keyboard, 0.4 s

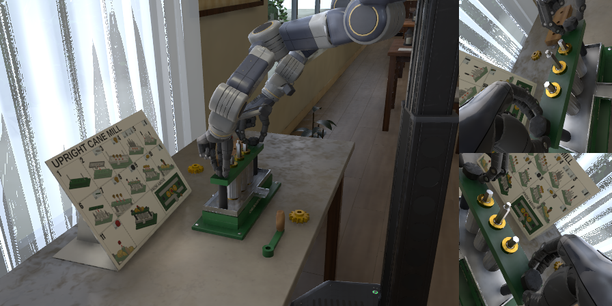R 58 451 1223, 0 100 0, -99 0 -14, 32, tips 12 23 124, 24 70 125, 5 69 125, -9 40 62, -21 39 56. L -35 451 1008, 0 100 0, 35 0 -94, 32, tips 17 -23 124, 24 -69 124, 6 -70 125, -9 -40 63, -21 -39 56. Base. Camera 622, -1 37 93, 100 3 0

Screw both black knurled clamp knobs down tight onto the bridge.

R> d1 f1 w1 q37 x6 thumb 3 4 0 index 0 -5 0 middle 1 -5 0 ring -1 0 4 little 0 0 4 L> r1 q42 x1 thumb -2 -1 0 index 0 -2 1 middle 0 3 0 ring -1 0 4 little 0 0 3
